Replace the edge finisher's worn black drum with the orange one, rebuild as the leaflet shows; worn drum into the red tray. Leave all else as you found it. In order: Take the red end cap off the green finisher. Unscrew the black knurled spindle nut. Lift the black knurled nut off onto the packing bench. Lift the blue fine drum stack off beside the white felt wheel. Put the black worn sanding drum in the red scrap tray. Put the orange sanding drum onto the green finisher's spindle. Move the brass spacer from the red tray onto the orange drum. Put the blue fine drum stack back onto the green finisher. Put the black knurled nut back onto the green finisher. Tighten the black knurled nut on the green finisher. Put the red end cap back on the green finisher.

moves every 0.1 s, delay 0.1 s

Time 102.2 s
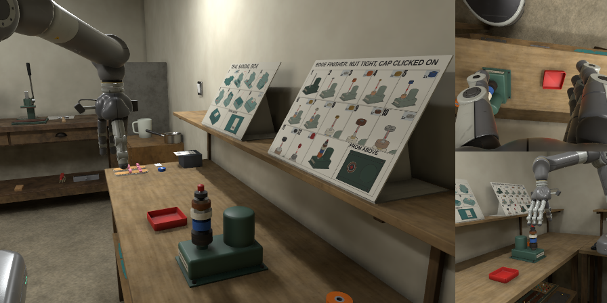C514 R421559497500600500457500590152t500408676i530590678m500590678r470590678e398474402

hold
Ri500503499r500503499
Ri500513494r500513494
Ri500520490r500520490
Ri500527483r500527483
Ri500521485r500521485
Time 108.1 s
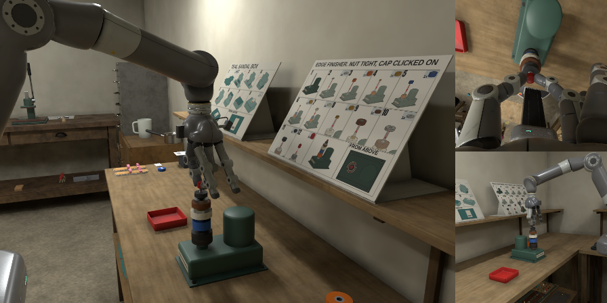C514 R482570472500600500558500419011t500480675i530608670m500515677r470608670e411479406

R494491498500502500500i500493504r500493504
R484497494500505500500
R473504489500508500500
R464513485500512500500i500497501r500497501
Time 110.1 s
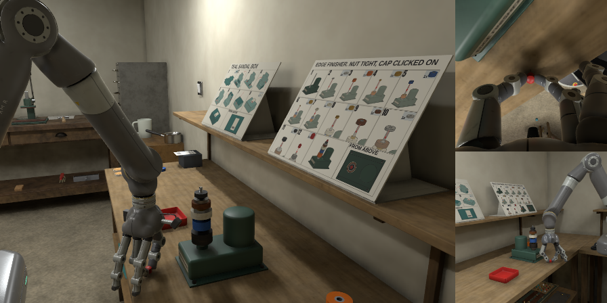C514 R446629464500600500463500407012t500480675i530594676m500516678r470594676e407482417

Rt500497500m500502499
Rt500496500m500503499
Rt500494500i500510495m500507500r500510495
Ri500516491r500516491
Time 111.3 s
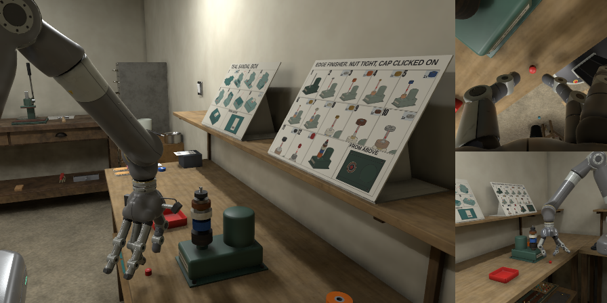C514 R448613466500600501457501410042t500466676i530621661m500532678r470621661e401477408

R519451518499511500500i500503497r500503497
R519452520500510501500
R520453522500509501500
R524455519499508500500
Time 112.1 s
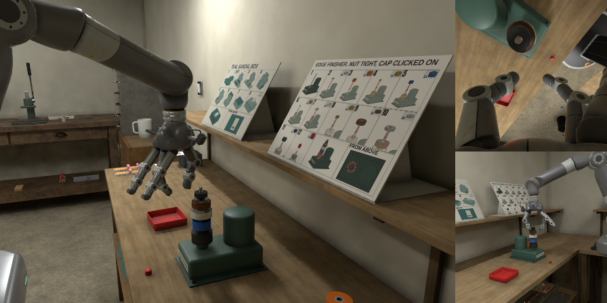C514 R470573478500600500433500426044t500465676i530624657m500533678r470624657e405478410

R532495484500505500500
R520503488500503500500
R510510494m500499500
R504514498500501499500t500509500m500491500
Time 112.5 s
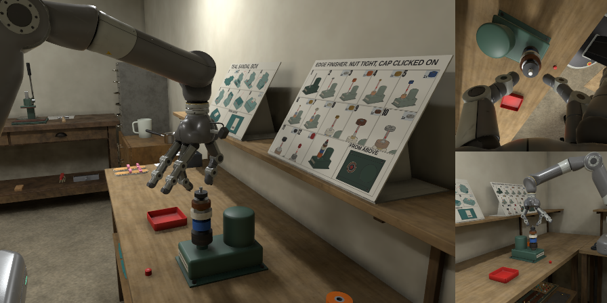C514 R482572473500600500429500430044t500465676i530624657m500533678r470624657e409480411

R501514499t500511500m500488500
R499510499t500501500m500499500
R500505500t500505498i500497503m500489496r500497503
Rt500515494i500493506m500474489r500493506
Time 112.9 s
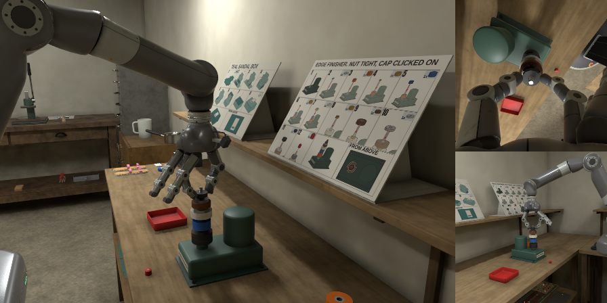C514 R482577472500600500428500431033t500471676i530624657m500527678r470624657e409480412

Rt500525490i500493506m500462482r500493506
Ri500492506r500492506
Rt500524491i500492506m500463483r500492506
Ri500492506r500492506
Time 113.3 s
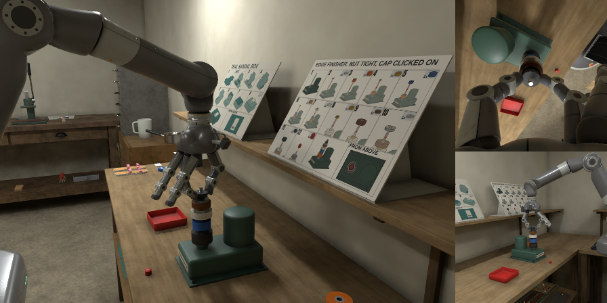C514 R482577472500600500428500431028t500473675i530616664m500525677r470616664e409480412

R500500500500486500500i500492505r500492505
R500500500500465500500i500492505r500492505
R500500501500453500500i500493504m500462483r500493504
R500500501500450500500t500523491i500492504m500464484r500492504
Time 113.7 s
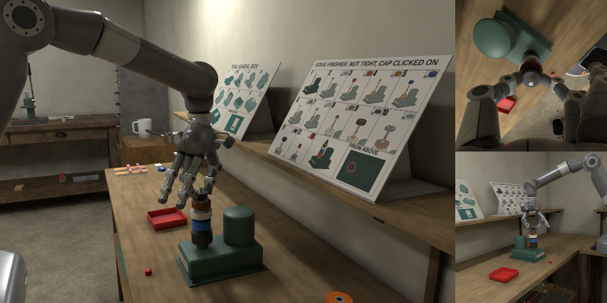C514 R482577472500600500455500411028t500473675i530606671m500525677r470606671e410480411

R500500500500449500500
R500500500500449500500t500524491i500494503m500462483r500494503
R500500500500450500500i500494503r500494503
R500500500500450500500
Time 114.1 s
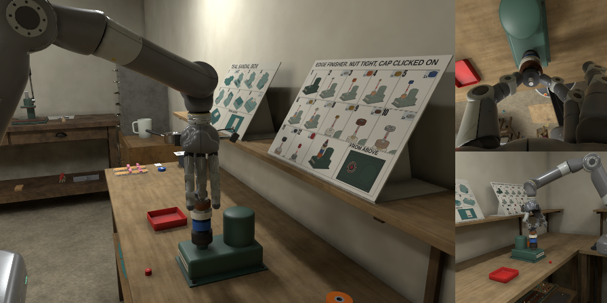C514 R482577473501600500531500405028t500473675i530598675m500525677r470598675e412480408

R500500500500450501500
R500500500500450501500
R500500500500450500500
R499500500500450500500
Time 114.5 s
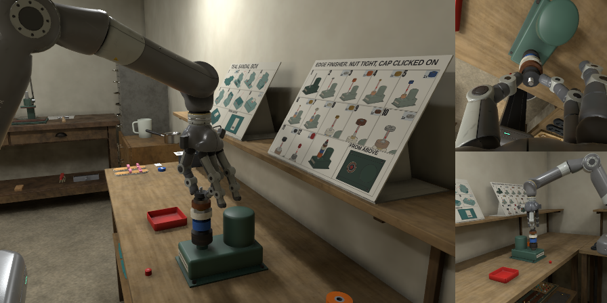C514 R482577473500600500589500454028t500473675i530595677m500525677r470595677e414480406

R499500500500451500500
R500500500500450500500
R500500499500450501500
R500500499500450501500
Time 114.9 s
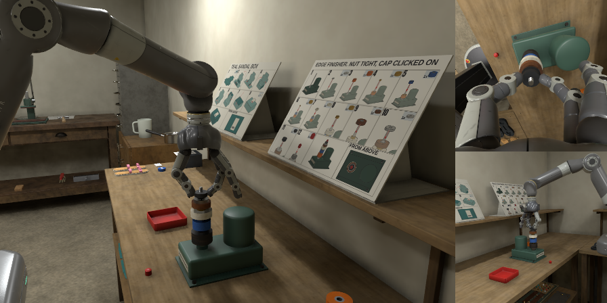C514 R482577473501600500596499529028t500473675i530595677m500525677r470594677e416480404

R500500499500450500500
R500500499500450500500
R500500499500451500500
R500500499500450500500
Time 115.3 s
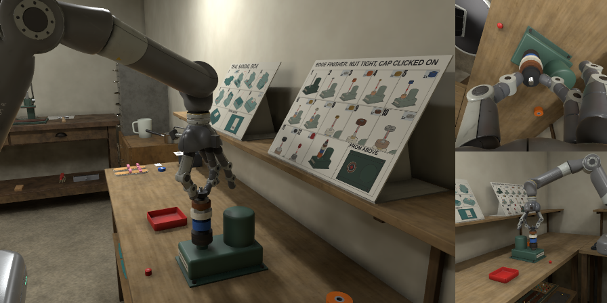C514 R482577473500600500548500588028t500473675i530595677m500525677r470594677e418480402

R500500499500450500500
R500500499499450500500
R500500500499450500500
R501500500500451500500
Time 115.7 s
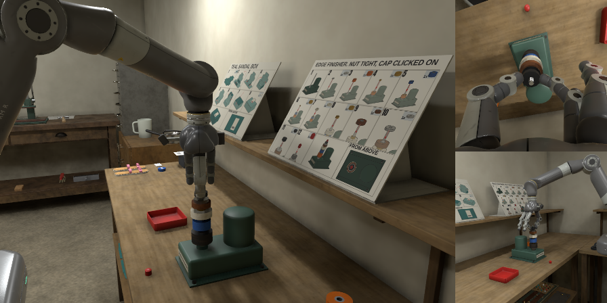C514 R482577472500600500473500596028t500473675i530594677m500525677r470594677e420480400

R501500499500450500500e508502492
R501500500500450500500t500515495m500476491
R501500500500450500500t500502499m500496499
R501501500500454499500t500499500m500501500
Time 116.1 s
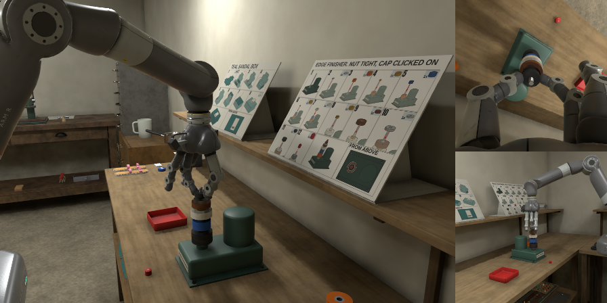C514 R482577472500600500413500550029t500473675i530594677m500525677r470594677e424481397

R500501500500472499500t500498500m500502500
R500501500500491500500t500497500m500502500
Rt500493500i500506497m500505500r500506497
Rt500492501i500517491m500506500r500517491
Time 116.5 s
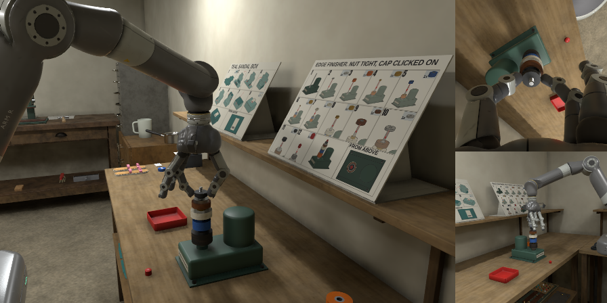C514 R482577472500600501401500517035t500470675i530595677m500529678r470595677e424481396

Rt500495501i500520488r500520488
R500499500500501500500i500519487m500502500r500519487
R500499500500517500500i500514490r500514490
R500500500500537500500i500509492r500509492
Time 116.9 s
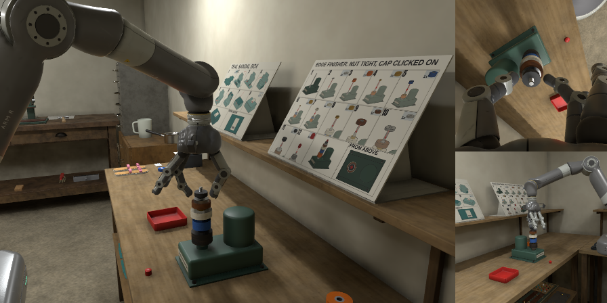C514 R482577472500600500402500521046t500464676i530617663m500534678r470617663e424481397

R499500500500547500500i500505496r500505496
R500500500500550500500i500503497r500503497
R500500500500549500500
R500499500500549500500
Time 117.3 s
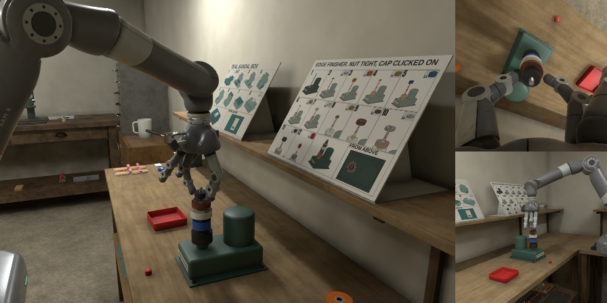C514 R482577472500600500441500581046t500464676i530624658m500534678r470624658e421481399

R500499500500549500500
R500500500500549500500
R500500500500549500500
R500500500501549500500
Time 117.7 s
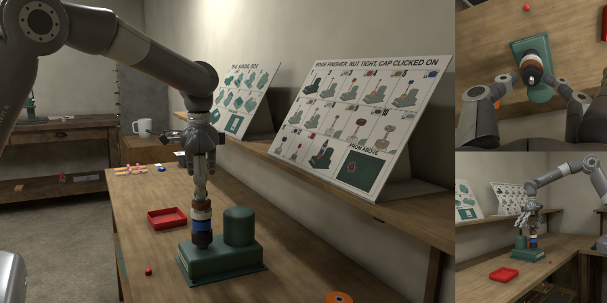C514 R482577472500600500513500599046t500464676i530624657m500534678r470624657e419480401

R500500500501549500500
R500500500500548500500
R500500500500548500500
R500500500500549500500
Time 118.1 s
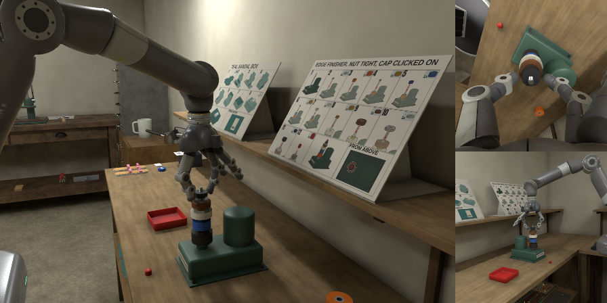C514 R482577473500600500578500563046t500464676i530624657m500534678r470624657e417480403

R500500500500549500500
R500500500501549500500
R500500500501549500500
R500500499500549500500
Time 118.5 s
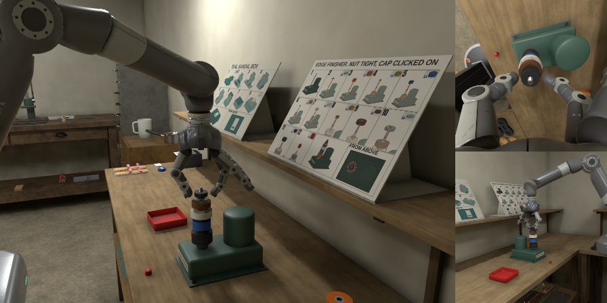C514 R482577472500600500600500491046t500464676i530624657m500534678r470624657e415480405

R500500499500548500500
R500500500500548500500
R500499500500549500500
R500500500500549500500
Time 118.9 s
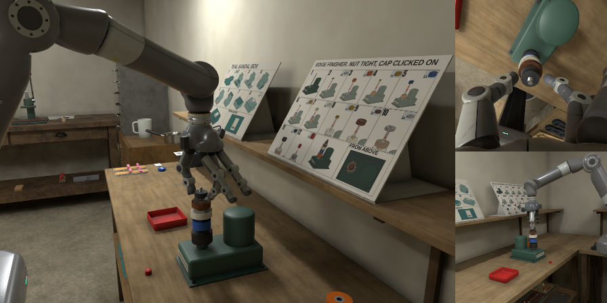C514 R482577472500600500566500425046t500464676i530624657m500534678r470624657e413480407

R500500500500549500500
R500500499500549500500
R500500499500549500500
R499500500500549500500t500503500m500498500
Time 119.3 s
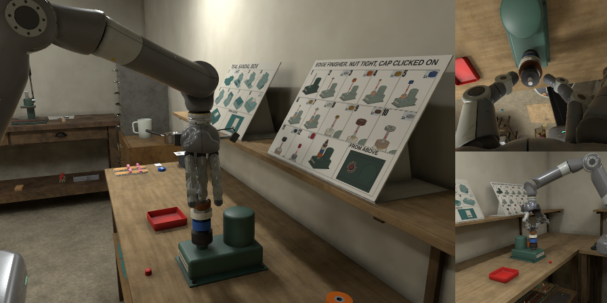C514 R482577472500600500496500400046t500464676i530624657m500534678r470624657e411480409

R499500500500549500500t500511500m500490500
R500500500500547500500t500512500m500489500
R500500500500531500500t500504500m500497500
R500500499499512500500t500502499i500498502m500497499r500498502
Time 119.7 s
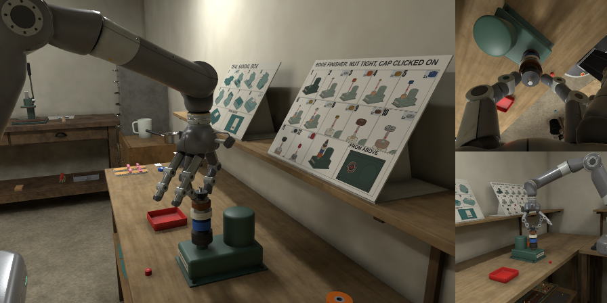C514 R482577472500600501432500427032t500471676i530624657m500526678r470624657e409480411

R500500499t500506497i500495504m500490496r500495504
Rt500510496i500493506m500485495r500493506
R500500499500498500500i500492506r500492506
R500499499500483500500t500512496i500492506m500484495r500492506
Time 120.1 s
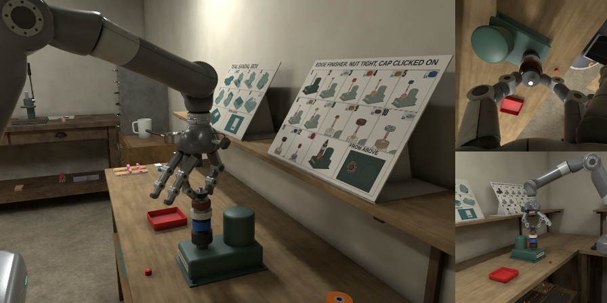C514 R482577472500600500428500430030t500472675i530619661m500525677r470619661e409480412

R501499499500463500500t500512497i500492506r500492506
R501499499500452500500i500492505r500492505
R501499499500451500500i500492505r500492505
R501499499500451500500i500492505r500492505
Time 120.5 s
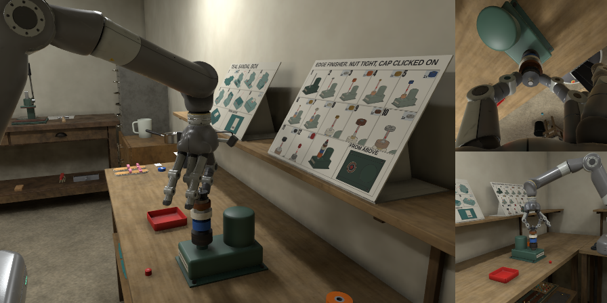C514 R482577472500600500477500403029t500472676i530609668m500525677r470609668e411480410

R501499499501451500500i500492505r500492505
R501499500501450500500i500492504r500492504
R501499500500450500500i500492504r500492504
R501499500500451500500
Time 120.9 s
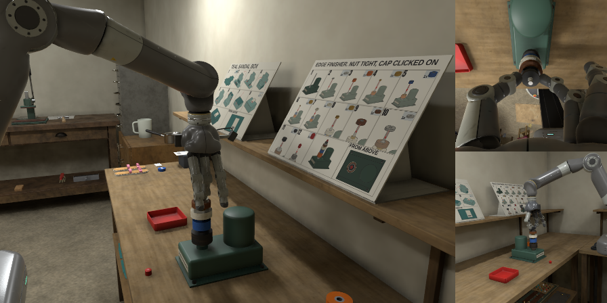C514 R482577472500600500551500414029t500472676i530599674m500525677r470599674e413480408

R500499500500451500500
R500499500500451500500
R501499500500451500500
R501499500500451500500
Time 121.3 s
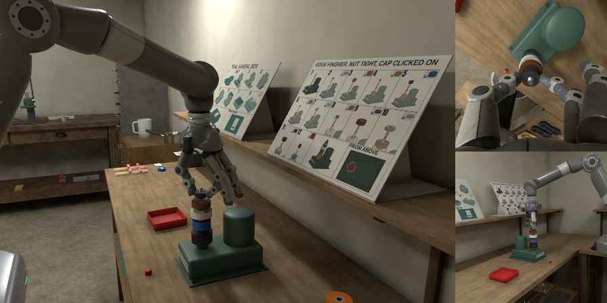C514 R482577473500600500596500473029t500472676i530595676m500525677r470595676e415480406

R500499500500451500500
R500500500500451500500
R500500500500451500500
R500499500500451500500
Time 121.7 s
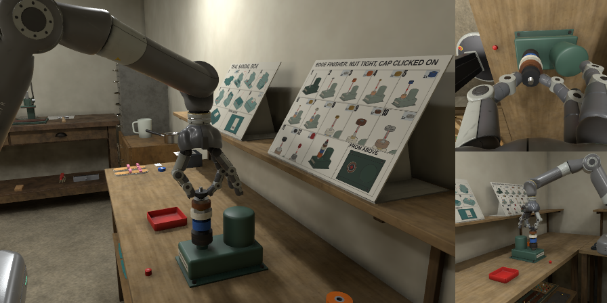C514 R482577473500600500589500546029t500472676i530595676m500525677r470595676e417480404

R500499500500450500500
R500499500500451500500
R500499500500451500500
R500500500500451500500e508501493
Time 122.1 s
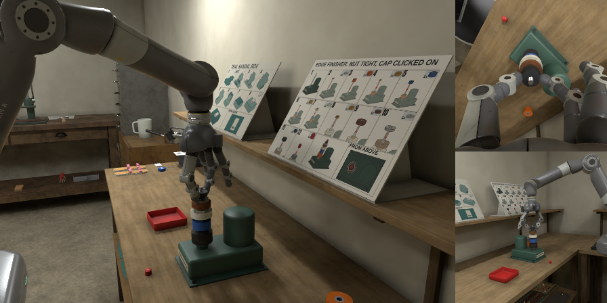C514 R482577473500600500532500595029t500472676i530595676m500525677r470595676e419480402

R500500500500451500500
R500499500500451500500
R500499500500451500500
R500499500500451500500
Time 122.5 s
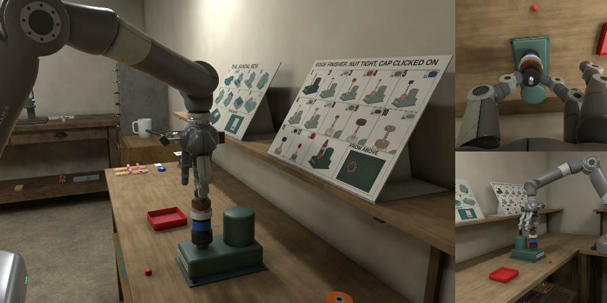C514 R482577473500600500458500591029t500472676i530595676m500525677r470595676e422480399

R500499499499451500500t500510497i500499500m500487496
R500500499499450500500t500504499m500494499
R500500500500452500500t500499500i500501500m500500499
R500499499500468500500t500498500i500501500m500502500
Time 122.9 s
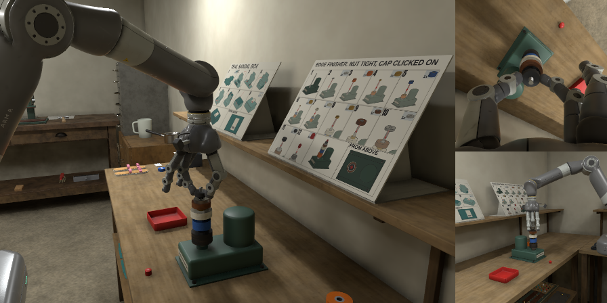C514 R482577473500600500407500536031t500472676i530594676m500526678r470595676e424481397

R500500500500488500500t500497500m500502500
Rt500496500m500503500
Rt500494500i500512494m500506500r500512494
Ri500518489r500517491
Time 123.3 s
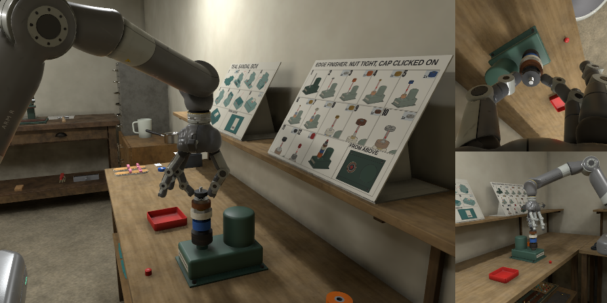C514 R482577473500600500401500517038t500468676i530596676m500529678r470596676e424481397

R499500500500514500500i500518489r500517490
R500500500500534500500i500516489r500515489
R500500500500546500500i500511492r500513490
R500500500500549500500i500508494
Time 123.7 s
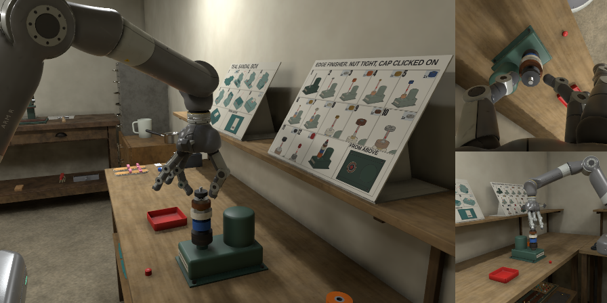C514 R482577473500600500413500549046t500464676i530618662m500534678r470617663e423481398

R500500500500549500500r500505496
R500499500500549500500i500502498r500502498
R500499500500549500500i500502498
R500500500500549500500
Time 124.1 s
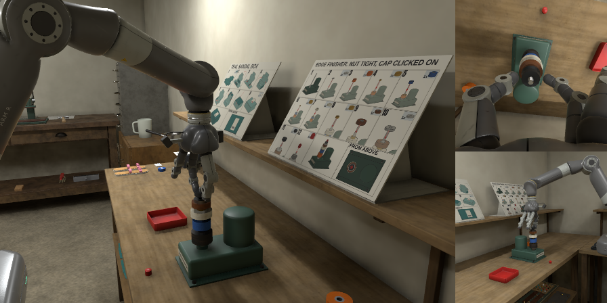C514 R482577473500600500471500596046t500464676i530622659m500534678r470624658e421480400

R501500499500549500500
R501500499500549500500
R500500500500549500500
R500500500500549500500
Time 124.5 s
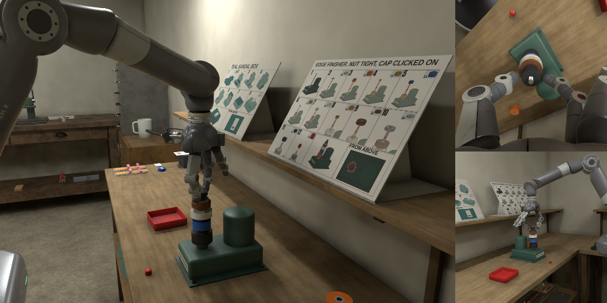C514 R482577472500600500546500589046t500464676i530623659m500534678r470624657e418480403

R500499500500549500500
R500499499500549500500
R500500499500548500500
R500500500500549499500
